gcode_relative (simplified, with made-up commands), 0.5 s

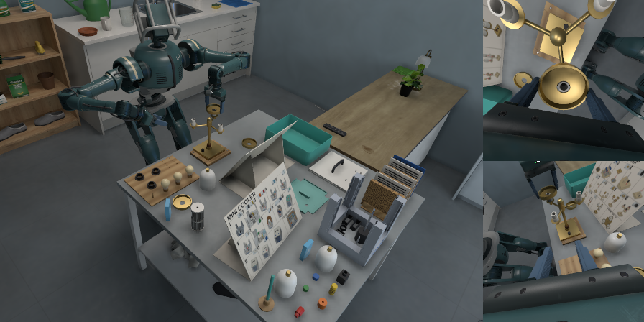R 394 -272 305, 11 81 -57, 99 -15 -1, 45. L 401 71 245, -1 0 -100, -99 -16 1, 86. Base. Camera 1527 -1063 1193, -48 61 -63, 74 67 8

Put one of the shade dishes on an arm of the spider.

T2 G91 G1 X-0.2 Y0.0 Z-4.1 A0.0 B0.0 C0.0 S76.6
